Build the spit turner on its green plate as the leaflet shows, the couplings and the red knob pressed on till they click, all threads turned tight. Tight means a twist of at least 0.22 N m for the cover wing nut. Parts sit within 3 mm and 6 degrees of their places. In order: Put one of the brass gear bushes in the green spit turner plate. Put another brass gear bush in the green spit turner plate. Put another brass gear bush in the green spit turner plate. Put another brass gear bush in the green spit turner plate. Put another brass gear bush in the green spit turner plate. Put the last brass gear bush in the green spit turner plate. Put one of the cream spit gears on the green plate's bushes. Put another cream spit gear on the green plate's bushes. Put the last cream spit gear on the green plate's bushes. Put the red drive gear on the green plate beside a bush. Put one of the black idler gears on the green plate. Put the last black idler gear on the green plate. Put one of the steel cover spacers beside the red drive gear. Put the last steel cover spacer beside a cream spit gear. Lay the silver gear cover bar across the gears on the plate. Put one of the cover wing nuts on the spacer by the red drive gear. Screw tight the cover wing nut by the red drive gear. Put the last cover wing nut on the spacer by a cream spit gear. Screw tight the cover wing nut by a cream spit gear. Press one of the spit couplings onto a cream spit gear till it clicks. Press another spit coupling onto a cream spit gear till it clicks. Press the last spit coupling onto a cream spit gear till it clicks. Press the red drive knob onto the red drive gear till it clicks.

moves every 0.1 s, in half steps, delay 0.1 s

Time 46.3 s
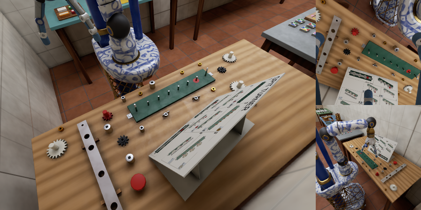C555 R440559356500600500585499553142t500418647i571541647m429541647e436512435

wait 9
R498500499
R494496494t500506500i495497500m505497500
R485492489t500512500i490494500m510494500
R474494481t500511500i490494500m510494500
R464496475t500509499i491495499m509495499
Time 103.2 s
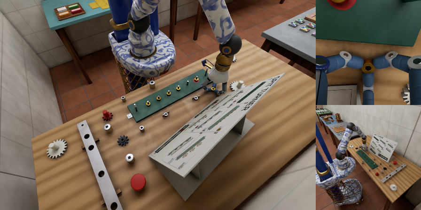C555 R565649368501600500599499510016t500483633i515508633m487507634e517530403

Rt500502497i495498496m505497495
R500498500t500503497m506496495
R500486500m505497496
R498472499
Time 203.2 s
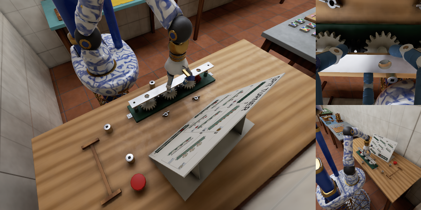C555 R516627364499600508400499499064t500455647i539523646m474515650e463521402

R498508499
R500508500
R500508500
R500508500
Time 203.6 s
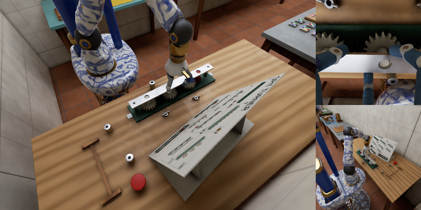C555 R516629364498600508400498499064t500455647i539523646m474515650e465522402

R498508499
R498510499
R500510500
R500508500
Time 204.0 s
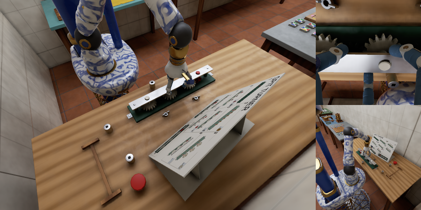C555 R516632364498600508400498499064t500455647i539523646m475515650e466523401

R500508500
R500508500
R500508500
R500508500
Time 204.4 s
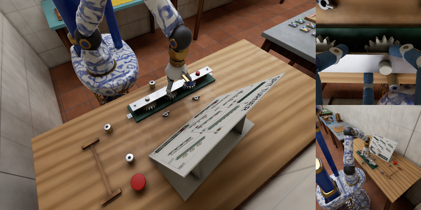C555 R516634364498600508400498499064t500455647i539523646m475515650e467524401

R500508500
R498506499
R500498500
hold
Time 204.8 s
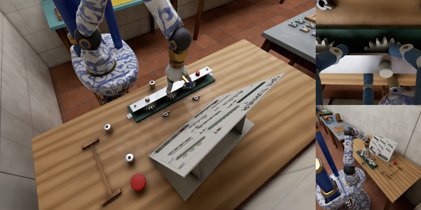C555 R516635364498600508400498499063t500455647i539523646m474515650e468524401

hold
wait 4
R499498502499500502500
R499500502
R500504500
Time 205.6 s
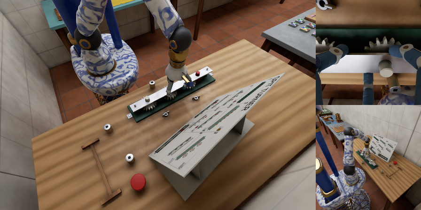C555 R516635364497600508400497499063t500455647i539523646m475515650e468524401

R498504499
R500502500
hold
hold
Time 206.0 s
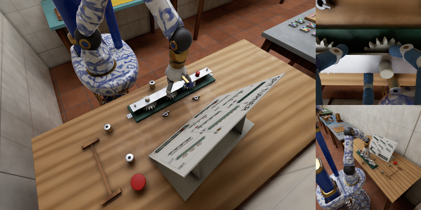C555 R516636364497600508400497499064t500455647i539523646m475515650e469525401

hold
Rt500500499i500500501m505497499
Rt500501500i500500501m501500500
Rt500499500i501501500m499501500
Rt500498500i501501499m499501499
Rt500497500i502502499m498501499
R498498499t500496500i503502500m498501500
R500498496t500493500i507504500m493504498
R503494495t500496500i505503501m491505498
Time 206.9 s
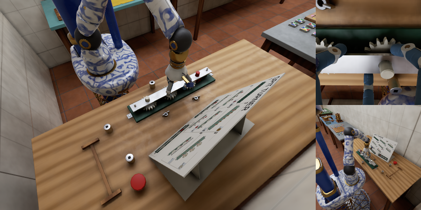C555 R516636364497600508400497499070t500452647i542524646m472517650e469525401

R505482496t500499499i503501500m489506497
R501466498500496500500t500503499i499499500m490505498
R501466498500482500500t500504500i497498500m494503499
R505472499501464498500t500503500i496498500
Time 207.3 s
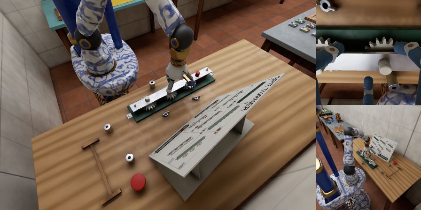C555 R517632363497600508400497498083t500449646i546526646m461522647e467524401

R513482498502444497500i496498500
R515488497501430494500
R517492494501426494500
R517496494501426494500
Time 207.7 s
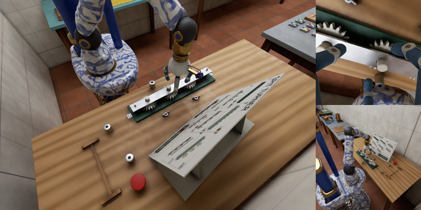C555 R519627362497600507408500460080t500452647i542524646m459524647e465523399

R517498494501424494500
R517498494501424494500
R517498494501424494500
R516498496500424496500
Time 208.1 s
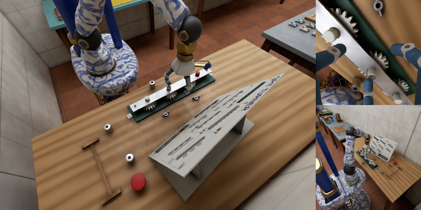C555 R523627361497600506444504417079t500452647i541524646m459524647e466524396

R516498496500426496500
R516500496503424495500
R515500495503424495500
R515500495500424496500
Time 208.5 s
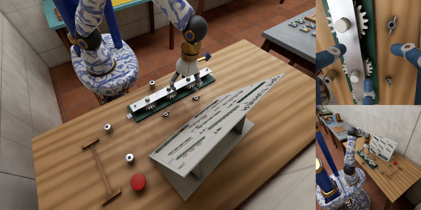C555 R526626360497600505499505400079t500452647i541524646m459524647e467525392

R514500496500424496500
R515498497500424496500
R515500495500424496500
R515500495500424496500
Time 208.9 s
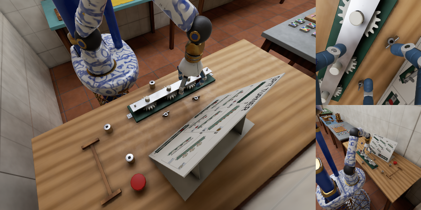C555 R530626359498600504554505416079t500452647i541524646m459524647e467526388

R515502497500424496500
R515502497500424496500
R515502495500424496500
R515502495499424497500
